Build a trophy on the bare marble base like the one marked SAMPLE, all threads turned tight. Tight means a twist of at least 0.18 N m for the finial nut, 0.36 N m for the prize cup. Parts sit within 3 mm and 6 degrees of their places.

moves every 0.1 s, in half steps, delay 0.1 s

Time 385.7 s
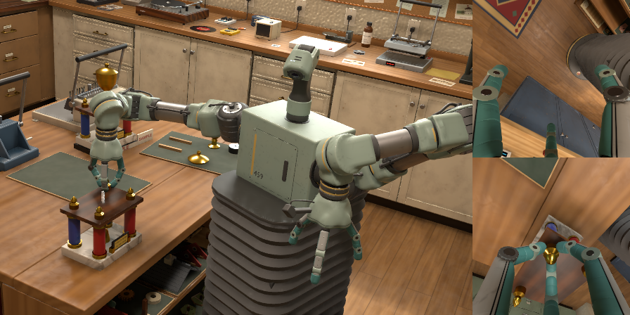C525 R423719645500600500585500447020t500482645i515509646m484509646e429682712 L562685522500600500431500572142t500582647i571459647m429459647e628614541

R502500501500664500500
R500500503500660500500
R499500502500660500500
R499500502500656500500t500504499i493498498m507494497
R499498502500586500500t500502500i497499499m503497499e498496499
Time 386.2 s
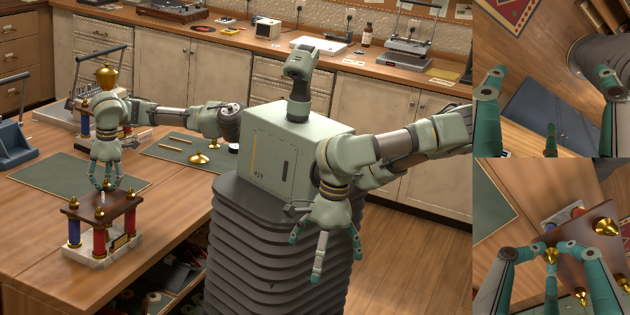C525 R423719645500600500493500400020t500482645i516509646m484510646e429687710 L562685522500600500431500572142t500582647i571459647m429459647e628614541

R500494503500490500500t500499500i500501500m499500500e499464509
R500494503500406500500t500498500i501501500m498501500e500446517
R500494503500358500500t500497500i502501500m497502500
R502496501500340500500t500497500i502501500m497502500
R502496501500334500500t500499499i502501499
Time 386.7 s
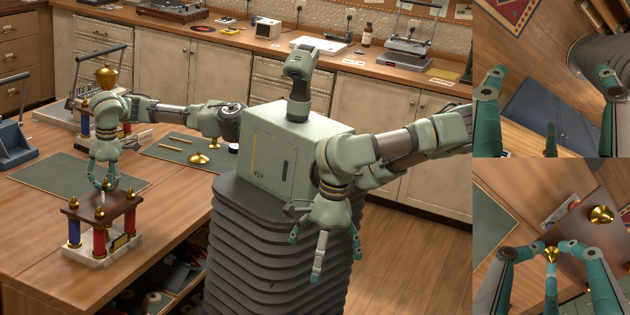C525 R422718645500600500492500400025t500480646i518511647m483510647e429682711 L562685522500600500431500572142t500582647i571459647m429459647e628613541

R502496501500334500500
R502496501500332500500t500499500i502501500m498501500
R502498501500332500500t500498501
R502498501500332500500t500498501
R503498502500332500500
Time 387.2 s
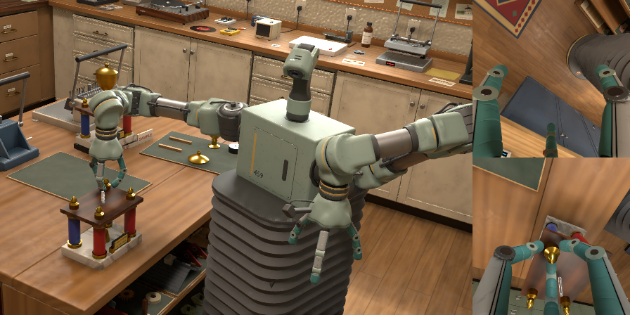C525 R422718645500600500586500448031t500477646i520512647m480512647e429677713 L562685522500600500431500572142t500582647i571459647m429459647e628613541

R502496501500332500500t500499500
R502496501500332500500
R502498501500332500500
R502498501500334500500
R502498501500336500500
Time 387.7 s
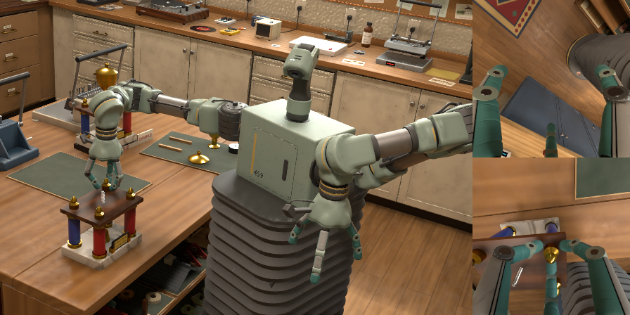C525 R422718645500600500584500554032t500476646i521512647m479512647e429673714 L562685522500600500431500572142t500582647i571459647m429459647e628613541

R502496501500336500500
R502498501500336500500
R502498501500334500500
R503498502500332500500
R503498502500332500500
